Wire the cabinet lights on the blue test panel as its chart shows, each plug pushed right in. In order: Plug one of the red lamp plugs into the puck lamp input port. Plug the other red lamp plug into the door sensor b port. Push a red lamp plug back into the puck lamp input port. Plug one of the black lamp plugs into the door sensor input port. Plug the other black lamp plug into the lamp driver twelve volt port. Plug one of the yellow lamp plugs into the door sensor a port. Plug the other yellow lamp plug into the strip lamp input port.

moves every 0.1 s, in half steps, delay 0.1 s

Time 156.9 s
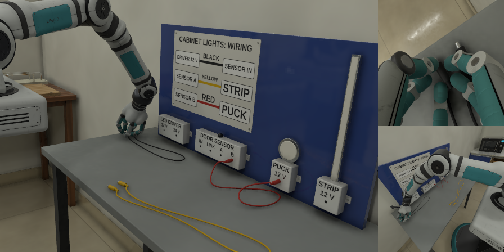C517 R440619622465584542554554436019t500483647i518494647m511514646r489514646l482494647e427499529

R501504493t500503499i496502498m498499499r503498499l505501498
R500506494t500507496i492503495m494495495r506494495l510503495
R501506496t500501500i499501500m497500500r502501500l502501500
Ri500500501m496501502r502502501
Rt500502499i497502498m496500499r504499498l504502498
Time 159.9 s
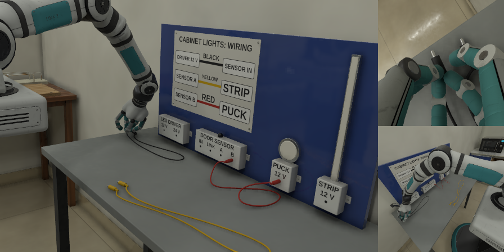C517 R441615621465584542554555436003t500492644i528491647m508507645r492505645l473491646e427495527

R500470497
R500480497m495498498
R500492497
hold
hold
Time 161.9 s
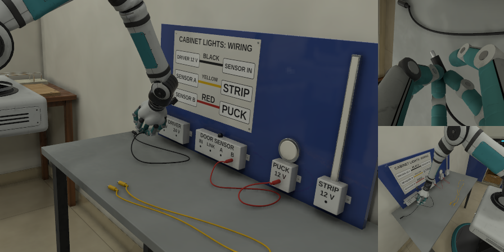C517 R465604580471577557479554418003t500492644i527491647m508507645r492505645l473491646e440472505

R543498444499534513500
R543498444499534513500
R543498444499536513500
R543498444501536511500
R544498443501536511500
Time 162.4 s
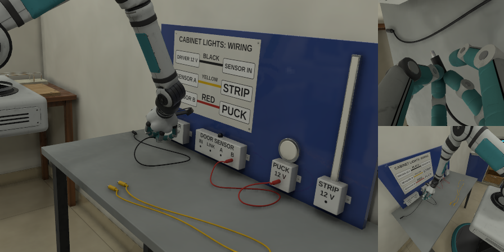C517 R477603566482574565447549430003t500492644i527491647m508507645r492505645l473491646e445470496

R547498442501534511500
R551500444502534510500
R561504453503534508500
R571510467505532507500
R569516492506526503500
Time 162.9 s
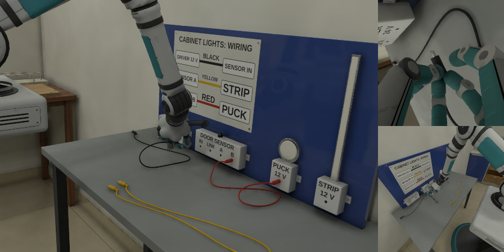C517 R492604552497571570424544452003t500492644i527491647m508507645r492505645l473491646e450469487

R560520511506518500500
R546518520504510498500
R535512521
R518504513
hold
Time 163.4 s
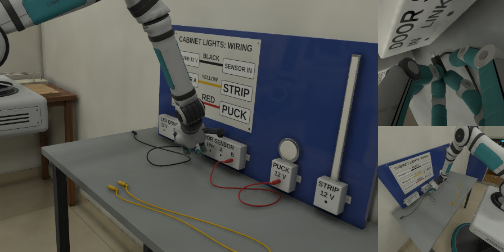C517 R506609556505569572419544463003t500492644i527491647m508507645r492505645l473491646e456478487

R499498499
hold
hold
R487500485499498499500
R477500471497496494500
R480500468491490486500
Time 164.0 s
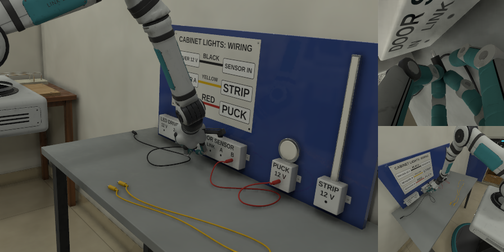C517 R505609555505569572419545462003t500492644i527491647m508507645r492505645l473491646e456478487

R486502474485482481500
R490504478482478478500
R495504479482478478500
R496502480483478477500
R498504482483478477500
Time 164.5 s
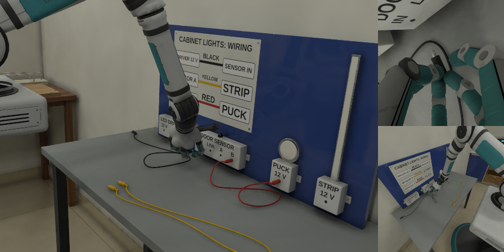C517 R502611548506577564434551445003t500492644i527491647m508507645r492505645l473491646e454473486

R499506480482478478500
R501506482482478478500
R501506482482476478500
R501510482482476481500
R499518480485478484500
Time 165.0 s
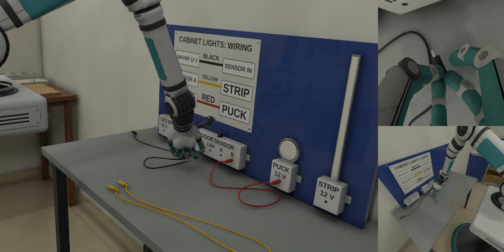C517 R502613543511585552460552425003t500492644i527491647m508507645r492505645l473491646e451470487

R499524483488484486500
R499526486491492492500
R500524492
R498516496
hold
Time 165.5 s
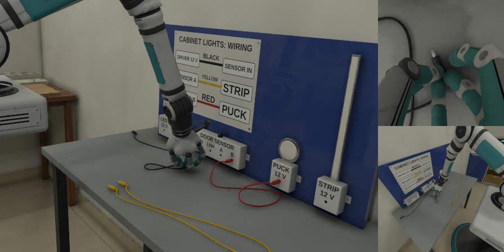C517 R502619539514588545474547416003t500492644i527491647m508507645r492505645l473491646e453473488

hold
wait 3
R499498501
hold
R499498499
hold
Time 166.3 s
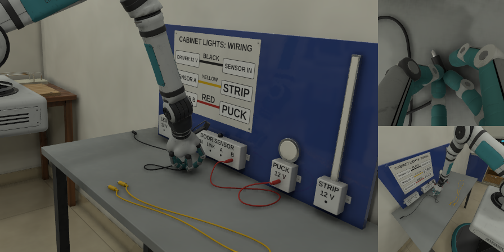C517 R502620540514588545474547416003t500492644i527491647m508507645r492505645l473491646e453474489

hold
Rt500487503i492502500m505512502r495514502l507503500
Rt500484503i496501500m508517502r491519502l504502500
Rt500485502i499500500m510520502r489522502l501501500
Rt500491501m506511501r490519502
Rt500497500m505508502r492516503
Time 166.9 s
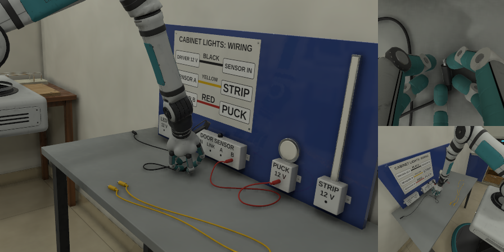C517 R502619540514588545474547416031t500476647i524492647m514520645r487518644l476493646e453474489

Rr493514504
hold
R497504497m503505503r494512506
hold
R496502496r494512506
